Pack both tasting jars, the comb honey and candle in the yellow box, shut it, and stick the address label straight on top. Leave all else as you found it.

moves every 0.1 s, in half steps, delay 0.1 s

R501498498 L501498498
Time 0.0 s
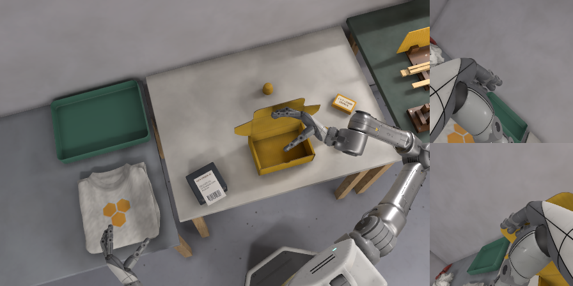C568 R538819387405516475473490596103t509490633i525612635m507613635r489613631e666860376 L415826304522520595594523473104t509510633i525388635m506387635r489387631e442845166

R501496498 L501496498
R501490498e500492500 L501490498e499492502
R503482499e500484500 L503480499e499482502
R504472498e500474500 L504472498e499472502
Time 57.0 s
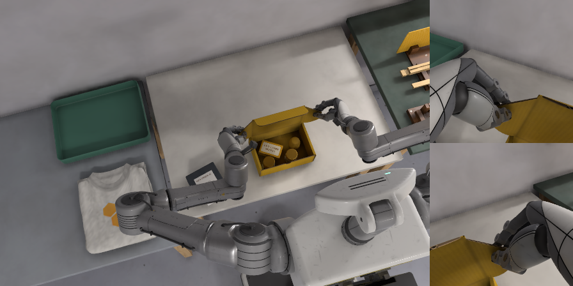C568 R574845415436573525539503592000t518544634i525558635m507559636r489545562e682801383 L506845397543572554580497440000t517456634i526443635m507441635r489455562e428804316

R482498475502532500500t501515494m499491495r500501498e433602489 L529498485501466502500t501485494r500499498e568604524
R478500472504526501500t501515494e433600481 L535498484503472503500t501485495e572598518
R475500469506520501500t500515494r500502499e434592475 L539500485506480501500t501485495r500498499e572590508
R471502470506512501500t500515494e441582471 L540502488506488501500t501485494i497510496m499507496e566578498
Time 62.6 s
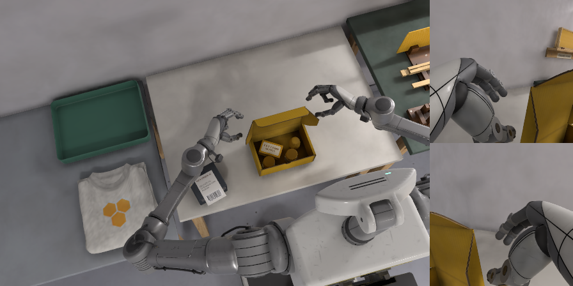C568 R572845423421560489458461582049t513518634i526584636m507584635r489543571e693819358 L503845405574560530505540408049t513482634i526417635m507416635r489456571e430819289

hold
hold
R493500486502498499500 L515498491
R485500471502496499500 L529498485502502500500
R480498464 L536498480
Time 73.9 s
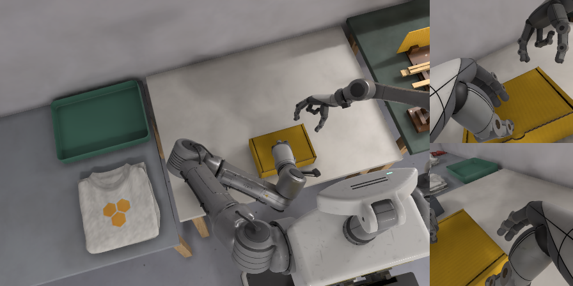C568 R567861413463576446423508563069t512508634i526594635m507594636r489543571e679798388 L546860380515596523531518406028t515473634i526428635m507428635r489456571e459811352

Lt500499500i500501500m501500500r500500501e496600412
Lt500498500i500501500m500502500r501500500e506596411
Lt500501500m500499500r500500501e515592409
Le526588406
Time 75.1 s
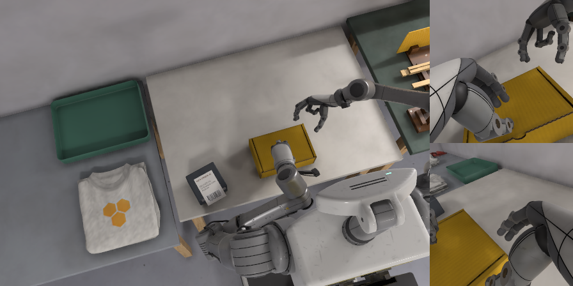C568 R567861413463576446423508563069t512508634i526594635m507594636r489543571e679798388 L546860380515596523530517406026t515471634i525429635m507428635r489456572e482857300

R499496496i500499500m500498500 L499500498504498501500e605526422
R503482486499510498500t501503500i500495500m500495500e509452513 L492504490512494509500e553512439
R508466477497524495500t501507500i500492500m500492500e513382530 L485508480521490516500e500502451
R512460476496534493500t502510500i500490500m500490500e503346538 L473514468526486521500e471496445
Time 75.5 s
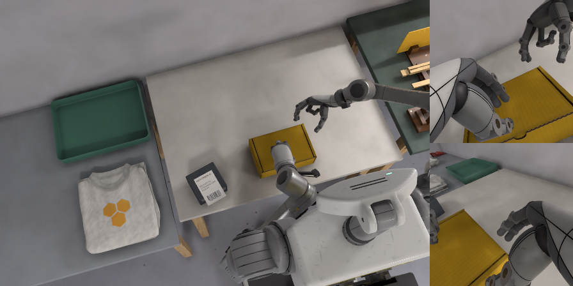C568 R567859412461575447426509567065t512509634i526591635m507590636r489543571e680787391 L545860380510595528532523408026t515471634i525429635m507428635r489456572e499863282

R513468481496536493500t502510500i500490500m500489500e490362532 L461520459528484522500e461492434
R511482488496526493500t502510500i500489500m500489500 L449524450528486522500e448484423
Rt502510500i500489500m500489500 L437528440526488521500e437478416
Rt502510500i500489500m500489500 L428528436522488518500e429468416
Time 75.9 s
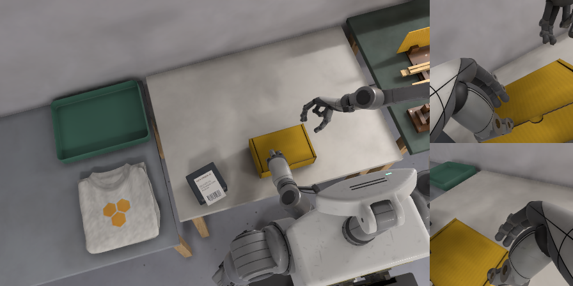C568 R569854409454576454442514580039t514522634i526577636m507577636r489543571e678767395 L535864372492589545536545418026t515471634i525429635m507428635r489456572e489860265

Rt502510500i500494500m500494500 L422524433521488516500e426460419
Rt501509500i500494500m500494499 L418520432519490515500e424452425
Rt500502499i500497499 L415516431517490515500e425448431
Rt500499500i500499500m500499500 L415508431514492512500e428444436
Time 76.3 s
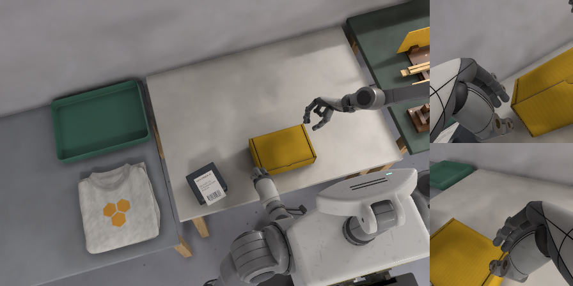C568 R569854409454576453442515580017t516533634i526568636m507567635r489543571e678767395 L518869359478580556535560428026t515471634i525429635m507428635r489456572e474850249

Rt500501500i500499500m500499500 L417504431512492509500e431438441
Rt500503500i500499500 L417498431512492509500e433434446
Rt500500501i500499500 L418492434510494509500e436428451
Rt500502500 L417490437508494508500e437426457
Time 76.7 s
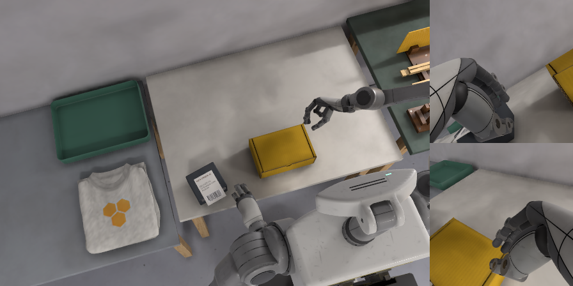C568 R569854409455576453442515580015t516534634i526566635m507566635r489543571e678767395 L500869345470573562534569436026t515471634i525429635m507428635r489456572e459836237

Rt500501500 L415490443508494508500e441426466
L442494462
L475496485
L497498497
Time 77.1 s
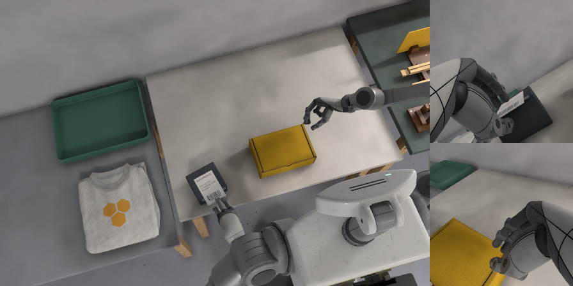C568 R569854409455576453442515580014t516535634i526566635m507566635r489543571e678767395 L487867335466568564533573440026t515471634i525429635m507428635r489456572e451825232

hold
hold
hold
hold
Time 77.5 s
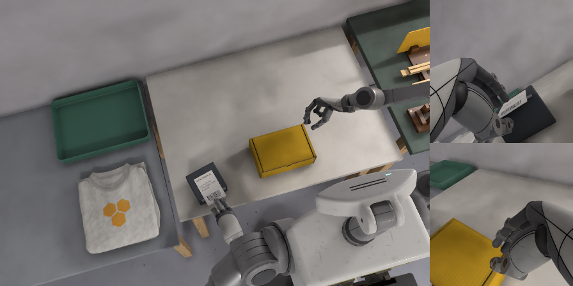C568 R569854409455576453442515580014t516535634i526566635m507566635r489543571e678767395 L486867335465568564533573440026t515471634i525429635m507428635r489456572e450825232

L499500498
hold
hold
hold
L493508513
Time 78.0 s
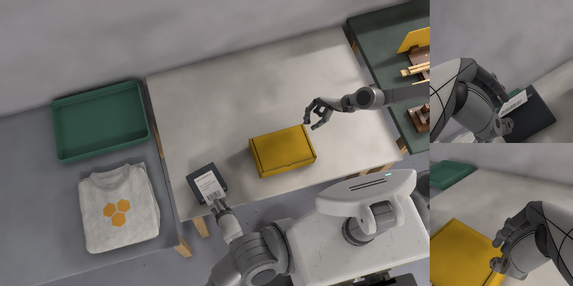C568 R569854409455576453442515580014t516535634i526566635m507566635r489543571e678767395 L486867335465569564533573440026t515471634i525429635m507428635r489456572e450825232

L485516527
L482516530
L485508527t500499500i500501500m500501500
L485502525t501496500i500504500m500504500
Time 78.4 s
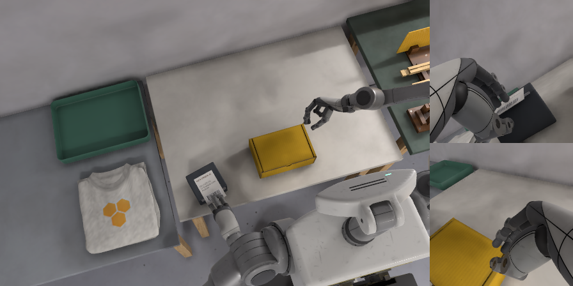C568 R569854409455576453442515580014t516535634i526566635m507566635r489543571e678767395 L483870341465568564533573440025t515470634i525429635m507429635r489456572e450827236

L488500524m500504500
L492500515i500504500m500505500
L497498503t500497500i500504500m500505500
Li500504500m500505500
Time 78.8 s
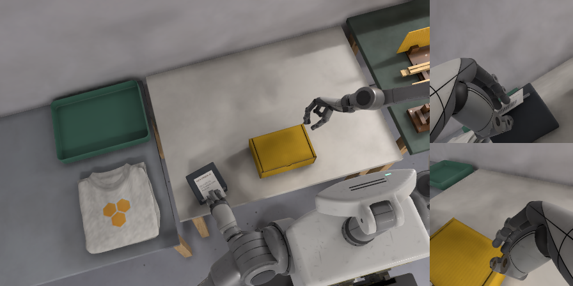C568 R569854409455576453442515580014t516535634i526566635m507566635r489543571e678767395 L481870345465569564533573440017t516467634i526433635m507434635r489456572e449827238

Lt500497500i500505500m500505500
Lt500497500i500505500m500505500
Li500505500m499500500
Lt501496500i500505500m500500499
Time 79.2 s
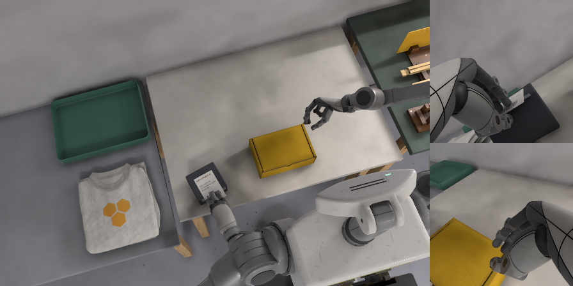C568 R569854409455576453442515580014t516535634i526566635m507566635r489543571e678767395 L481870344465568564533573440010t516464634i526439636m507438636r489456572e449827238

Li500501500
Lt500499500i500502499m500501500
L500498500t500494498i499504498m500503499r500500499
L500486500t501493498i499505498m500504499r500500497
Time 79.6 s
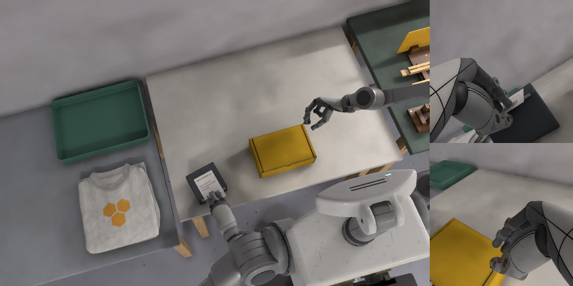C568 R569854409455576453442515580014t516535634i526566635m507566635r489543571e678767395 L481870344465568564533573440009t516464634i526440636m507438635r489456571e449827237

L500468498t501492498
L503450495t500494498i499504499r500500497e490486499
L507436489t500495498i499504499m500502499r500500497e487482495
L508424484t500495498r500500497e490478489
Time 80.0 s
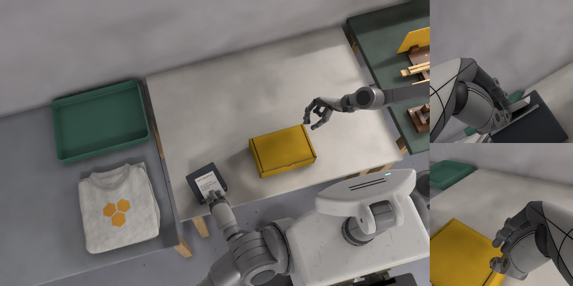C568 R569854409455576453442515580014t516535634i526566635m507566635r489543571e678767395 L481861344465569564533573440000t517457632i525444634m507442634r489456567e447824236

L512418485t500494498i499503499m500503499r500500497e495484488
L531432502501504502500t500494498r500499497e505508503
L552454524502510500500t500494499r500499497e521538524
L568476548502510500500t500494499i499504499r500499497e540572545
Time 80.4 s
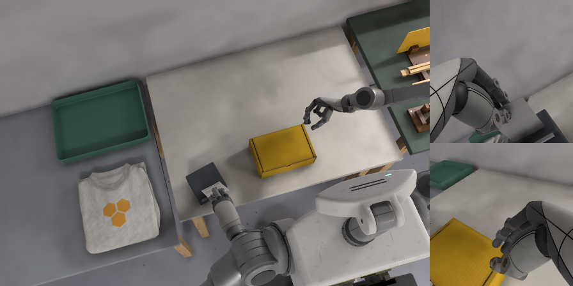C568 R569854409455576453442515580014t516535634i526566635m507566635r489543571e678767395 L487847344467568565531573439000t517457632i525444635m507443634r489455563e448826237

L581492564502510500500t500494498e558592562
L587496570502510500500t500494498i499506498m499503499r500499498e570596574
L590496568502508500500t500494498e575588579
L590494567502508500500t500493498r500499499e578578582
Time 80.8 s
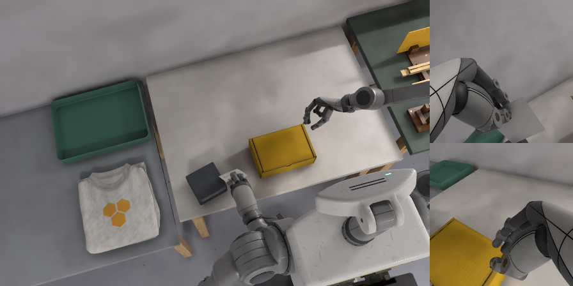C568 R569854409455576453442515580014t516535634i526566635m507566635r489543571e678767395 L505846358470568567527574438000t517457633i525445635m506443634r489454561e462845251

L591494565500508500500t500493498e579566584
L593496565500508498500t500493498e579556584
L593496565500508498500t500493498e579546584
L593498565500510498500t500493498m500503499e578538582
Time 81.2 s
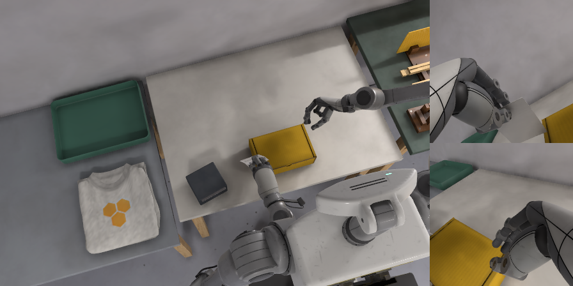C568 R569854409455576453442515580014t516535634i526566635m507566635r489543571e678767395 L524845372473567569524574437000t517457633i525445635m506443634r489454560e480857268

L591500565502510500500t500493498e572528581
L587504564502512500500t500493498e563518578
L579508562500512498500t500492497e550510571
L550508540500510498500t500492497m500504498
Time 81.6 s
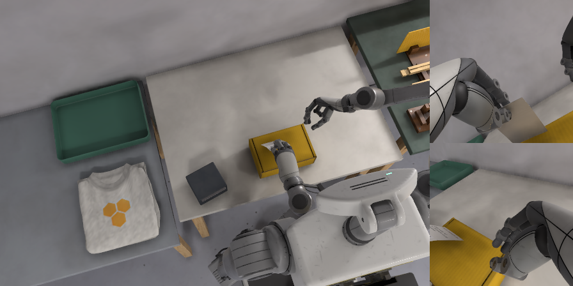C568 R569854409455576453442515580014t516535634i526566635m507566635r489543571e678767395 L541845385477567571519574436000t517457633i525445635m506443634r489454560e491861280

L517504513t499492497
Lt499492497
Lt499492498
Lt499492498
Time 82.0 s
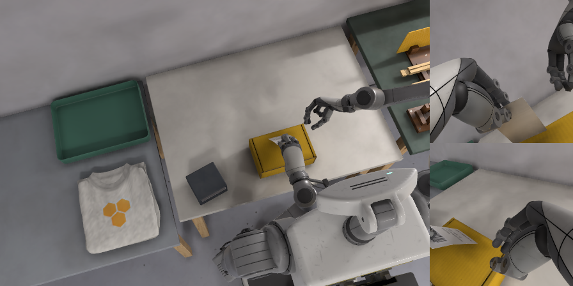C568 R569854409455576453442515580014t516535634i526566635m507566635r489543571e678767395 L545846388480567572518575436000t517457633i525445635m507443634r489454560e494862286

Lt499492498
R487502493 L497500505501498494500t499492497
R465506483502498500500 L490504514503494486500t499492497
R444508475 L490508514504494485500t499493497
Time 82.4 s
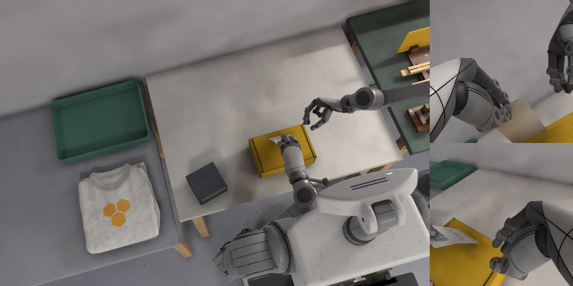C568 R568854408454576453442514580014t516535634i526566635m507565635r489543571e678767396 L545846389481567572521574436000t517457634i525445635m507443634r489454560e494862286

R439510474500496500500 L494514500502496490500t499493497
R439512472e447512528 L500520485t499492497i499506498
R443512473500498500500e455520522 L506524477t499492498m500503499
R449514474e454526519 L507526473t499492498
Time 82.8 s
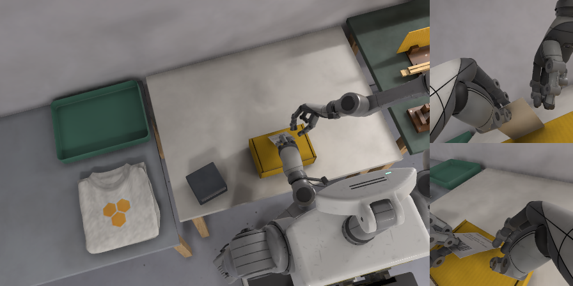C568 R554857402456575452440515578014t516535634i526566635m507565635r489543571e665769403 L545851389483567572527574438000t517457633i525445635m507443634r489454560e495862283

R454516480502498500500e459526516 L507530473t499492497
R457516483e462528513 L504530476t499491497m499504498
R459518483e469532509 L503532482t500492497m499505498
R466520487e476536504 L502532484t501491497
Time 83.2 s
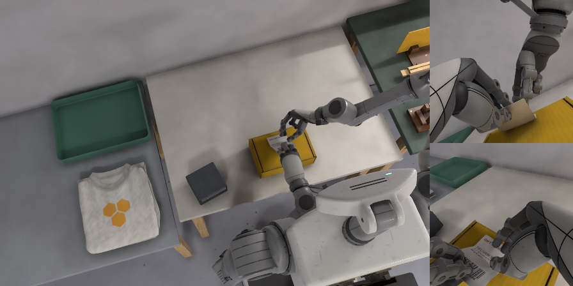C568 R545861399456576452439514578014t516536634i526566635m507565635r489543571e657774406 L546857384483567573526574438000t517457634i525446635m506444635r489454560e494862279

R479520493e485534500 L504530485t501491497
R491518496e494526499 L503522488t501491497
R499518498e499520498 L501510494t500491497
R500514498e499516498 Lt500491497
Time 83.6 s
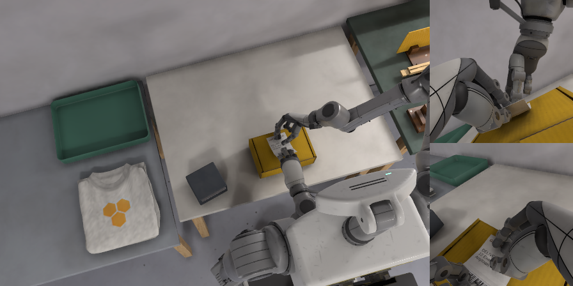C568 R542865398456576452439514578013t516535634i526566635m507564634r489543571e655779406 L546862382483567573526574438000t517457634i525446635m506444635r489454560e493862277

Re500510498 Lt500491497m500503499
Rm500502502 Lt500491497
Rm500503502 Lt500491497
Lt500491497m500503498
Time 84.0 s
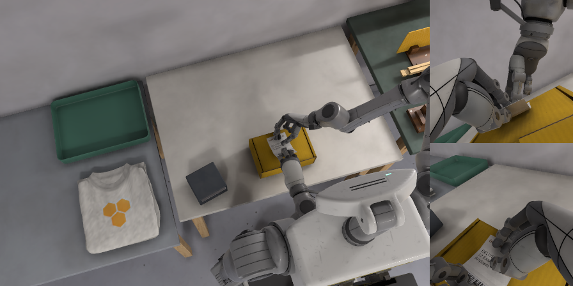C568 R542865398455576452439513578013t516535634i526566635m507563634r489543571e655780406 L546862382483567572526574438000t517457634i525446635m507444635r489454560e493862277

Rm499504503 Lt500491497
Rm499505503 Lt500493498i499504499m500502499
L500496500t500498500i500501500m500501500
L498494501t500501500i500500499m500500501
Rm499506503 L497494503i500499500m500499500
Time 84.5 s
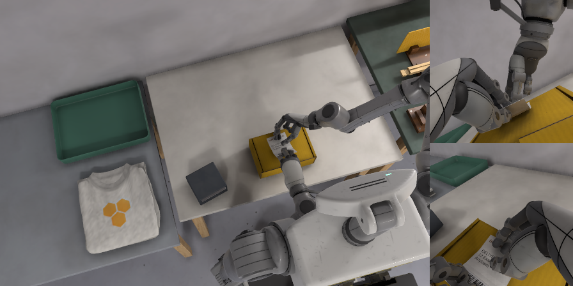C568 R542865398455576452439513578013t516535634i526566635m507564634r489543571e655780406 L546862382483567572527574438000t517458634i526445635m507444635r489454560e493862278

Rm499506504 L498496501t500501500i500499500
Rm499507504 L503498488t500501500i500499500m500498500
L507500473t499503500i500497500m500496500
L509502465t499507500i500492500m500492500r500501503
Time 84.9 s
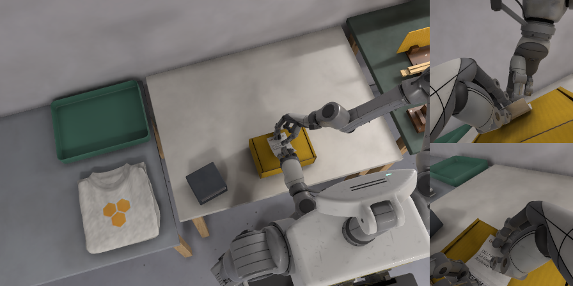C568 R542865398455576452439513578013t516535634i526566635m507564634r489543571e655780406 L547861382483567572526574438001t517460634i526444635m507442635r489454560e493862276

Rm499508504 L509502465i500492500r500502506
Rm500508504 L509502465500502500500i500494500r500503507
Rm500509504 L507504465498504500500t500500501r500501506e486496482
L496506466495516503500t500499500r500500505
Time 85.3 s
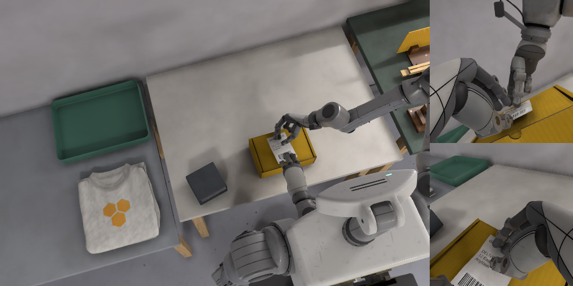C568 R542865398455576452439513578013t516535634i526566635m506564635r489543571e655780406 L548862375483567573526574438014t516465634i526436635m507435635r489456566e494861272

L488508468492530506500t500499500r500500503
Rm500509504 L481512468490536506500
Rm499510504 L483512471490536506500r500500501
L483514471490538506500
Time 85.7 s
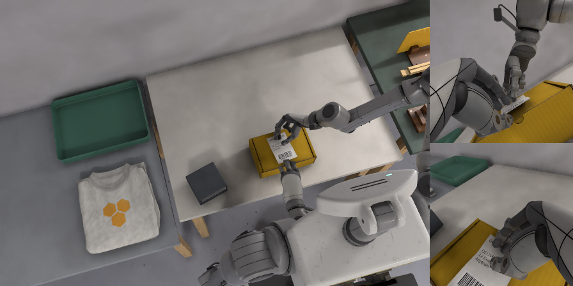C568 R542865398455576452439513578013t516535634i526566635m507564635r489543571e655780406 L547864368496571571510571430013t516465634i526435635m507435635r489457571e475856268

L484518473490536506500
Rm500511505 L486538484491526504500e431464513
R501508496 L490556499495514503500
R505508487m500512505 L493556511498506501500
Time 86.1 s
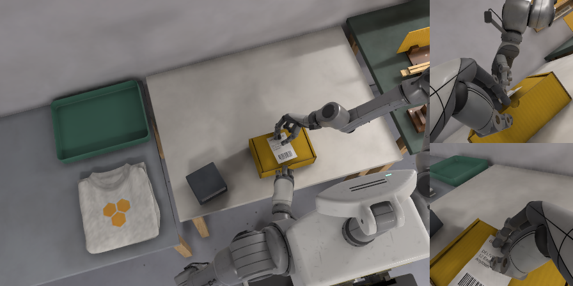C568 R542865398456576452439513578013t516535634i526566635m506564635r489543571e655780406 L544871363508575566491566425014t516465634i526435635m507435635r489456571e461849270

R508506477 L494542515
R510508470m500511505 L496522509
R509508463
R511510457497498497500m500505503 L500500502500500500500m500497501
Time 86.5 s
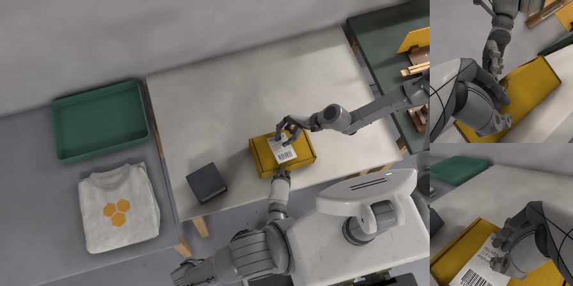C568 R543865396455576453439513578017t516535634i526566635m507570636r489543571e656780405 L544878366509575565490566425013t516465634i526435635m507437634r489456571e461849271

R512512454m499502502 L500498502
R512512454m499499501
R513514450m498496501 Lm500496502
R513514450m498494500
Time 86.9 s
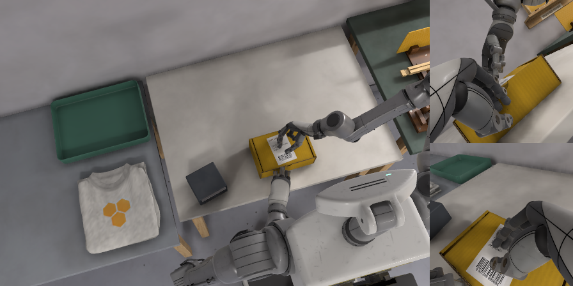C568 R546865388456576453439513578019t516535634i526566635m508575638r489543571e659781404 L544878366509575565490566425013t516465634i526435635m507437634r489456571e461849271

R514512452m498494500 Lm499495502
R514510452m498494500
R513510456m499496500 Lm499495502
R508508469m499498500
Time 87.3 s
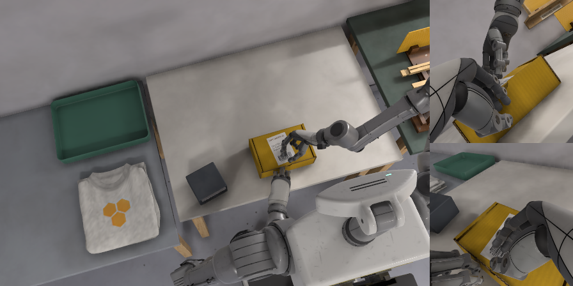C568 R548865379456576452439513578014t516535634i526566635m506566636r489543571e661784403 L544878365509575565490566425013t516465634i526435635m506436635r489456571e461849271

Rm499500500 Lm500495502
Lm500494501
Rm500501500
R503502497 L496496499
